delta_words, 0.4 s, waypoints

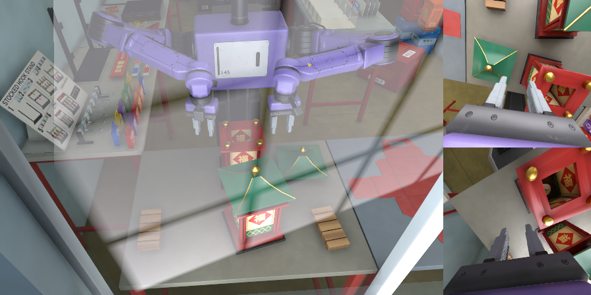R -84 719 832, 1 100 0, 98 -1 -21, 36. L 172 729 844, 0 100 -1, -99 0 -10, 44. Base. Camera 971, -3 69 72, 100 4 0

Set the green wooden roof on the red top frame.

R left 80 near 100 tipleft 1 L right 78 down 52 away 30 tipaway 1 ccw 43 B500500500
